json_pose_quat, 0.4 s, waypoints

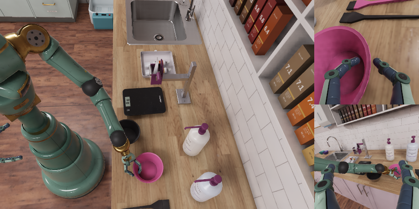R 318 -93 407, 30 95 -8, 93 -31 -18, 83, tips 0 -50 96, 0 49 97. L 561 124 44, 74 -22 -63, -49 -82 -29, 17, tips 0 14 97, 0 -14 97. Camera 713 -43 961, -28 46 -84, 77 63 9
{"right": {"position": [0.318, -0.093, 0.407], "rotation": [0.450, -0.630, -0.377, -0.508], "gripper": 0.083, "thumb": [0.000, -0.050, 0.096], "index": [0.000, 0.049, 0.097]}, "left": {"position": [0.561, 0.124, 0.044], "rotation": [0.019, -0.853, 0.298, -0.429], "gripper": 0.017, "thumb": [0.000, 0.014, 0.097], "index": [0.000, -0.014, 0.097]}}

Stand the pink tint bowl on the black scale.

{"right": {"position": [0.318, -0.092, 0.407]}, "left": {"position": [0.564, 0.123, 0.042], "rotation": [0.022, -0.851, 0.299, -0.432], "gripper": 0.003, "thumb": [0.000, 0.006, 0.097], "index": [0.000, -0.007, 0.097]}}
